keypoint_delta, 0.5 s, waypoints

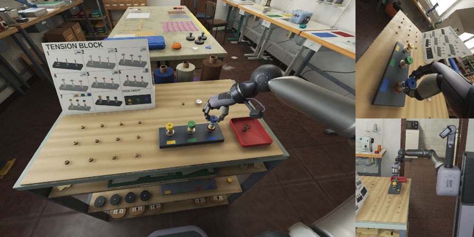R 129 366 342, -1 100 1, -94 -2 34, 21, tips 13 21 104, 20 55 105, 5 55 105, -8 36 47. Base. Head -7 47. Camera 472, 0 73 68, 100 0 0

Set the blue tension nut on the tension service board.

R458504573489500502519501494t501511497i499495499m500495498r500499501 B500500500
